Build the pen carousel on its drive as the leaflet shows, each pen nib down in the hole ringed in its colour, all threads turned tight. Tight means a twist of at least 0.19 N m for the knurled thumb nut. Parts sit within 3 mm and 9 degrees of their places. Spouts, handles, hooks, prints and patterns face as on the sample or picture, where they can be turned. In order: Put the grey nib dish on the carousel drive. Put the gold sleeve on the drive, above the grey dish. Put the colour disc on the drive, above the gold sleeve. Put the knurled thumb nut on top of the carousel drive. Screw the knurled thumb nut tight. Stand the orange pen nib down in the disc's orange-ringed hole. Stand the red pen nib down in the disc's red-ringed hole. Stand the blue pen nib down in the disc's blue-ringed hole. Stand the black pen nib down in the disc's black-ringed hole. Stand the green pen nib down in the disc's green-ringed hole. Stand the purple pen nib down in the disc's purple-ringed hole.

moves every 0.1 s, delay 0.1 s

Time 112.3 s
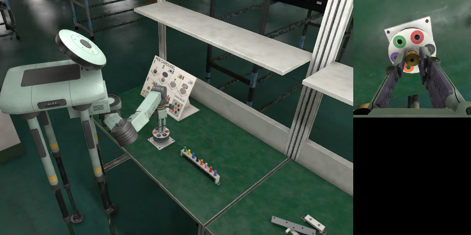C537 R476781593500600500532500405026e440723510

R501500501500555500500e502501500
R501500500500554500500e501500500
R501500500500556500500e500499500
R501500500500556500500e499499500
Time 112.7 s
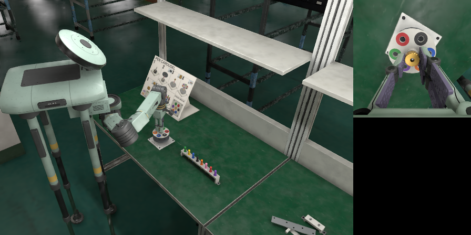C537 R476781593500600500454500411026e440723510

R501500500500555500500e499499500
R501500500500550500500e498498499
R500500500500541500500
R500500500500525500500
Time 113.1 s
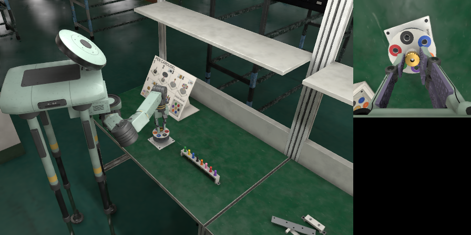C537 R476781593500600500405500468026e440723510

R500500500500511500504
R500500500500505500492
hold
hold
